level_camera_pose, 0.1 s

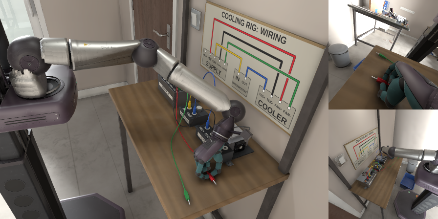R 152 663 537, 12 95 -30, -93 0 -37, 0, tips 18 35 105, 19 56 107, 7 43 66, -10 40 58, -21 40 53. Base. Camera 660, 0 58 81, 100 0 0
R538666384512595470407500463000t500500500i500500500m500500500r500500500l500500500 B500500500

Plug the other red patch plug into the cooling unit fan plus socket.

R539661385511597477406504467000t501508497i502491496m500500497r500501499l500501499
